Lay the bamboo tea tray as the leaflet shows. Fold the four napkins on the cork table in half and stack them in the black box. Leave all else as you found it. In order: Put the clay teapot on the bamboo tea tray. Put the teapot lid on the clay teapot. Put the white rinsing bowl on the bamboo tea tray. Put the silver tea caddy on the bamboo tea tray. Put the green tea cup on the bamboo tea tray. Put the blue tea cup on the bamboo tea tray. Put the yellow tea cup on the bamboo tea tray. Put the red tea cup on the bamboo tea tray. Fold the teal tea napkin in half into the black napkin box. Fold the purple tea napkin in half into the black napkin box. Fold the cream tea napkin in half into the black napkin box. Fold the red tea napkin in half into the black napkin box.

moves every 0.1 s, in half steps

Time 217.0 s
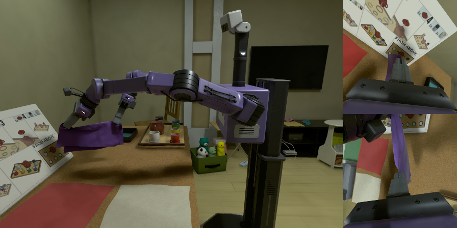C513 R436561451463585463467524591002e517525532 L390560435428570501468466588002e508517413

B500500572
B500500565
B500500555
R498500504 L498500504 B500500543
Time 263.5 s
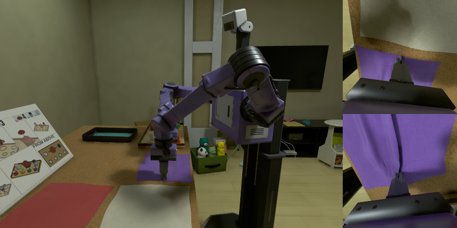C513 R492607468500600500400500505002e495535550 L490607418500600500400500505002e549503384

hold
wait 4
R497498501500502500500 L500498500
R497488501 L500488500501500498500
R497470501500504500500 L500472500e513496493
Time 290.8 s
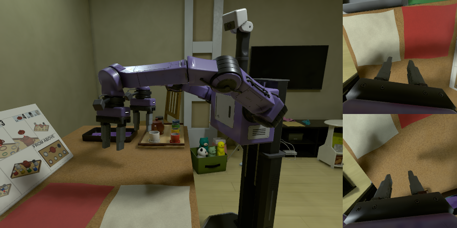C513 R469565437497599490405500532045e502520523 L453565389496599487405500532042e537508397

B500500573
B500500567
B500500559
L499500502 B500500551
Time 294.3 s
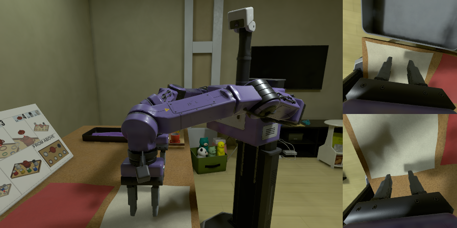C513 R482589400500600495400500504045e502533485 L480589351500600493400500504042e558525385

R500530500 L500530500
R500542500 L500542500
R499552497 L501554498
R498558499 L501558498
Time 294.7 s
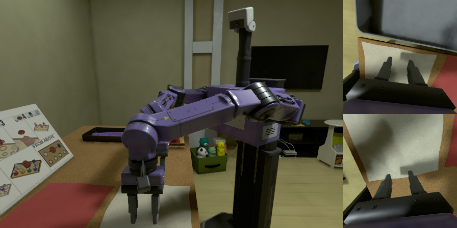C513 R482596400500600495400500504045e502536485 L480596351500600493400500504042e558527384

R498560499e499532497 L500560500
R500556500e498534495 L500556500
R500546500 L500546500
R502536501 L500536500
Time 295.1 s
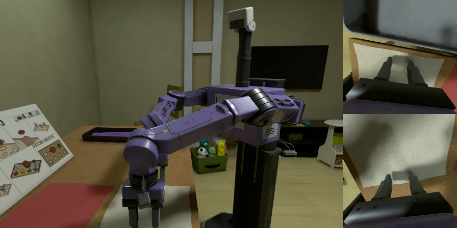C513 R482604400500600495400500504045e502541484 L480604351500600493400501504042e557531384

R500526500 L500526500
R500520500 L500518500
R500512500 L500512500
hold
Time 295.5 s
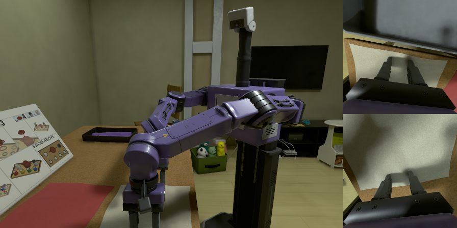C513 R482606400500600494400500504045e502542484 L480606351500600493400500504042e556532384

R500506500500500500497
hold
hold
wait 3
R498506499502500501497 L500508500501500498497
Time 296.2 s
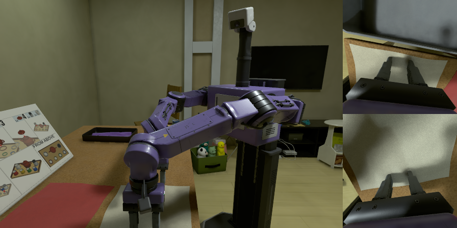C513 R482606400500600494400500505042e502542484 L480606351500600493400500504042e556532384

hold
hold
hold
hold
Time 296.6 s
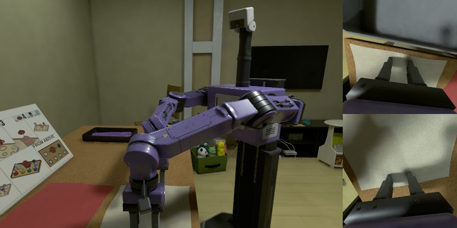C513 R482606400500600495400500505039e502542484 L480606351500600493400500504040e556533384

R498506499500498500495 L500508500499500497495
hold
R498506499500500500496 L500508500499500497496
hold
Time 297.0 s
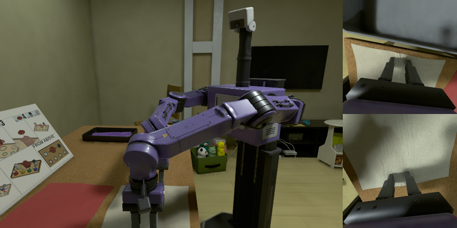C513 R482606400500600495400500504031e502542484 L480606351500600493400500504032e556533385

L501508498500500500497
hold
R497506501500500500496 L501508498501500498497
hold
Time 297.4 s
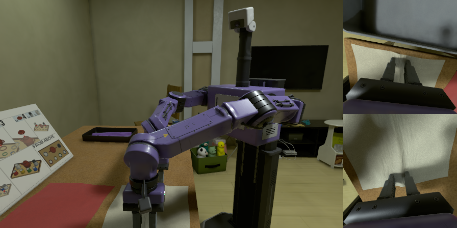C513 R483606400500600495400500505028e502542484 L480606351500600493400500504026e556533384

R498506499500498500497
hold
hold
hold
R496506498500500500497 L500508500498500499497
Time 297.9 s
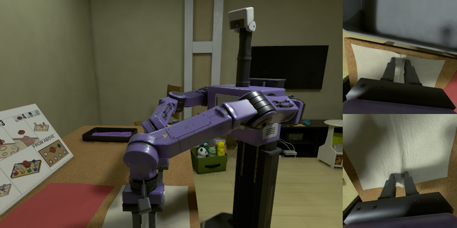C513 R483606400500600495400500504025e502542484 L480606351500600493400500504026e556533385

hold
L501508498498500499497
hold
hold
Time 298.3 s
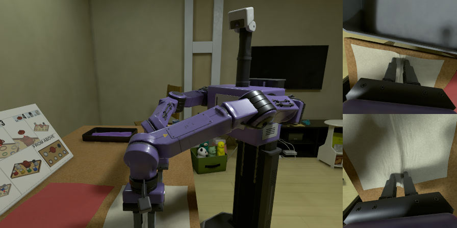C513 R482606400500600495400500504022e502542484 L480606351500600493400500504021e556533384

hold
R498506499500500500496 L501508498501500498497
hold
hold
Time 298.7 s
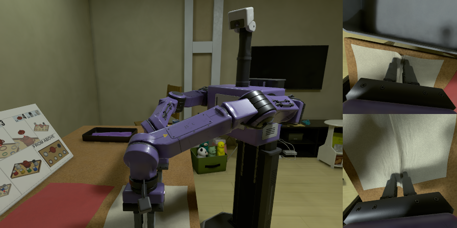C513 R482606400500600495400500504019e502542484 L480606351500600493400500504019e556533384

hold
hold
R498506499500500500495 L498508499501502498495
hold
hold
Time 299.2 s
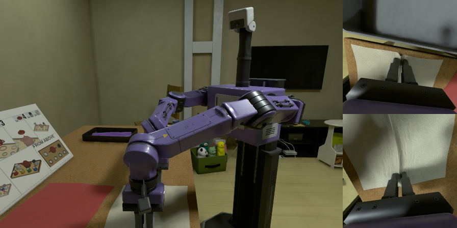C513 R482606400500600495400500504014e502542484 L480606351500600493400500504014e556533385

L501508498498500499500
hold
R498506499500500500494 L501508498498500499495
hold
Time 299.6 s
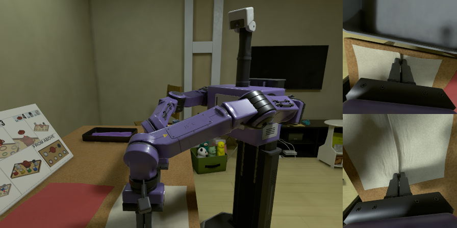C513 R482606400500600495400500504008e502542484 L480606351500600493400500504008e556533385

L501508498501500498497
hold
L501508498501500498506
hold
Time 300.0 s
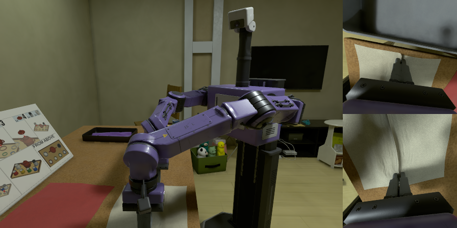C513 R482606400500600494400500504007e502542484 L480606351500600493400500504006e556533385

hold
R498506499500500500495 L498508499500500500495
hold
hold
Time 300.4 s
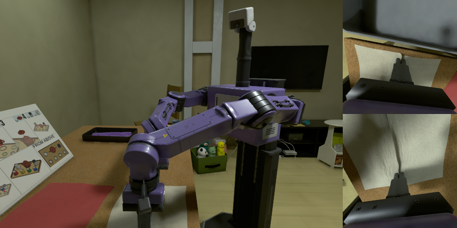C513 R482606400499600494400500504002e502542484 L480606351500600493400500504002e556533384

hold
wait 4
R498500499503500499500 L499498497
R498490499 L499488497498502499500
R499474497 L499472497
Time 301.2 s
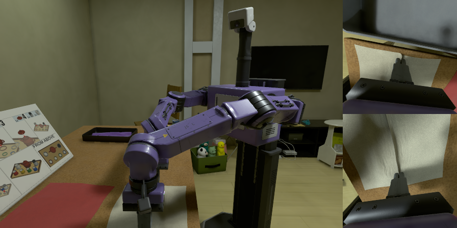C513 R482606400500600495400500504002e502542484 L480606351500600493400500504002e556533384

R501454498 L499452497497502501500
R502432496498502499500 L496430498497502501500
R502416496498504499500 L495414497496504503500
R502404492497506496500 L491404495494506504500
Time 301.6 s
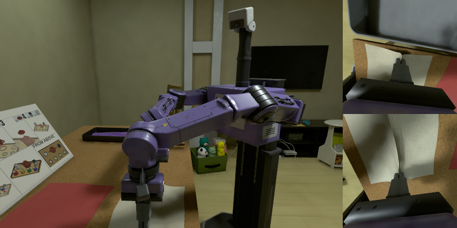C513 R482598399500600494400500505002e502538484 L480598350500600492400500506002e557528385

R501398489496508495500 L487398491493508505500
R505398482489512495500 L480396485487512507500e504468509
R503398477486516493500 L475398478484514510500
R504408471483520494500 L468406475479518514500
